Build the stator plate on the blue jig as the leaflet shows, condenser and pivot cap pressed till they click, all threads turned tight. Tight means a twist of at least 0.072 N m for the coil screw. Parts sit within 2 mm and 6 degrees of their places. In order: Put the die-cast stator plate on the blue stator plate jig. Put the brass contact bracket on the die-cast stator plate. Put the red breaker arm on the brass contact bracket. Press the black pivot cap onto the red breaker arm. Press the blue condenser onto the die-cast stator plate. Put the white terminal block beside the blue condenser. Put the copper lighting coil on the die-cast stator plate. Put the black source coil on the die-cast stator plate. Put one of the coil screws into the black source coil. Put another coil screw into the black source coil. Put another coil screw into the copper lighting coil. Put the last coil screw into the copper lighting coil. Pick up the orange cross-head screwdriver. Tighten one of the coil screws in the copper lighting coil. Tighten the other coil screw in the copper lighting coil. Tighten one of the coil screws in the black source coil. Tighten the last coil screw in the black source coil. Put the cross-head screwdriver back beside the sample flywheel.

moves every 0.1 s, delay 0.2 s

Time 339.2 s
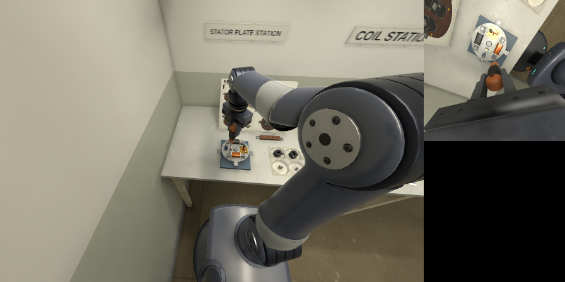C553 R523615349501600500579499439031e538527272 E506553

R500499500500441500500
R500500500500441500500
R500500500500442500500
R500499500500442501500
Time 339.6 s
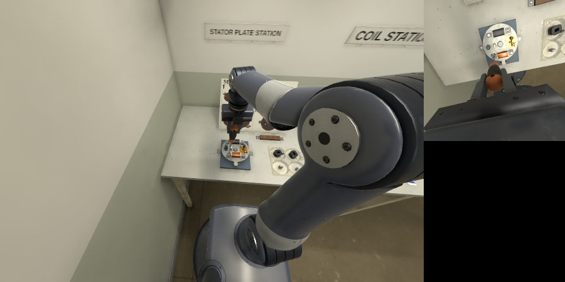C553 R523615349500600500597500522031e538527272 E506553

R500499500500441501500
R500499499500443501500
R500500499501443500500
R500500499501442500500
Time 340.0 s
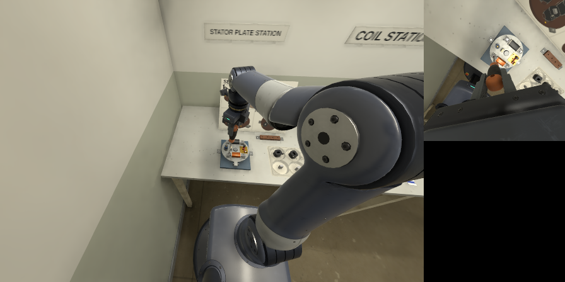C553 R523615349500600500545500589031e538527272 E506553

R500499499500442500500
R500499499500441501500
R501499499500442501500
R501500499500441500500
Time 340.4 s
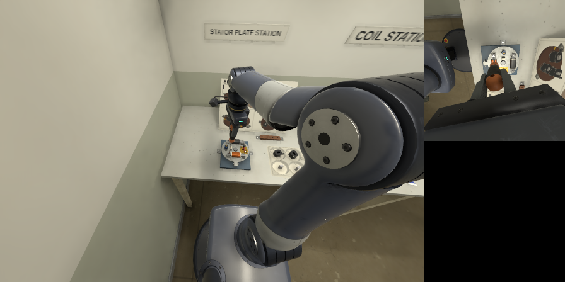C553 R522615349500600500462500592031e538527272 E506553

R501500499500442500500
R501500498500446501500
R501502499500467501500
R501505499501492500500
